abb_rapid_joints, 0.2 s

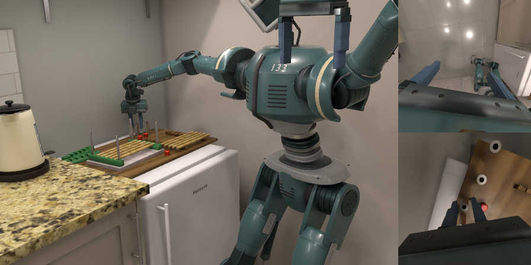R joints 68 100 -93 56 -86 71 85, 175 -795 59, -13 -17 -98, -79 61 0, 31. L joints -8 139 20 76 137 -105 6, 389 412 454, 0 0 -100, 0 -100 0, 110. Torso joints 412. Base. Camera 960 920 535, -53 -81 -27, -83 56 -4
T_ROB_R: MoveAbsJ [68.5,99.8,-92.8,55.7,-85.5,71.0,84.7], vmax, fine, tool0;
T_ROB_R: g_MoveTo 30.6;
T_ROB_L: MoveAbsJ [-8.3,138.9,20.0,76.5,136.9,-105.0,5.8], vmax, fine, tool0;
T_ROB_L: g_MoveTo 110.0;
Set_torso [411.6];
Set_base [0.0,0.0,0.0];

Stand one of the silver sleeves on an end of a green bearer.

T_ROB_R: MoveAbsJ [68.4,99.7,-92.9,55.7,-85.5,71.0,84.7], vmax, fine, tool0;
T_ROB_R: g_MoveTo 11.5;
Set_base [0.0,0.1,0.0];
